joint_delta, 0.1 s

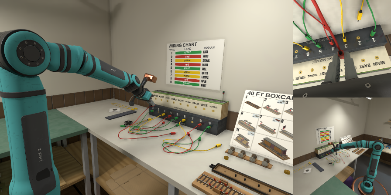R joints 17 -5 115 -30 26 38, 708 -242 142, 63 -41 -66, 54 84 0, 11. Camera -335 -447 417, 95 22 -21, 22 -97 0

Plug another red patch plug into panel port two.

R486560482466483551489
